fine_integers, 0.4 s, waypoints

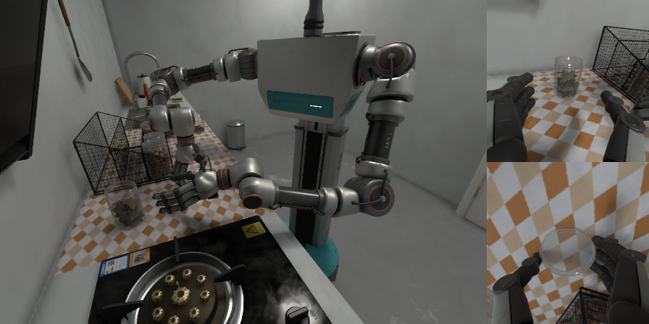R 455 -244 22, 0 0 -100, 100 -1 0, 81, tips 0 -49 145, 23 45 147, 0 49 147, -23 41 147. L 614 -127 109, 65 -74 -16, -75 -66 0, 107, tips 0 63 145, 23 -62 147, 0 -62 147, -23 -62 147. Base. Camera 873 390 463, -66 -59 -46, -65 76 -4
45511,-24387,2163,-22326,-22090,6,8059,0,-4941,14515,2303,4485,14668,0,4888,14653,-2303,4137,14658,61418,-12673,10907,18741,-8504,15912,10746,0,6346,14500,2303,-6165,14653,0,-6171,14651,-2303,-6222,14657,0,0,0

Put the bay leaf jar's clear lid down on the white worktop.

45523,-24397,1833,-22329,-22090,-8,6569,0,-1759,14026,2303,2652,14485,0,2737,14463,-2303,2686,14488,61424,-12707,10899,18730,-8498,15908,10803,0,6320,14502,2303,-6134,14616,0,-6139,14615,-2303,-6215,14664,-1,-6,0
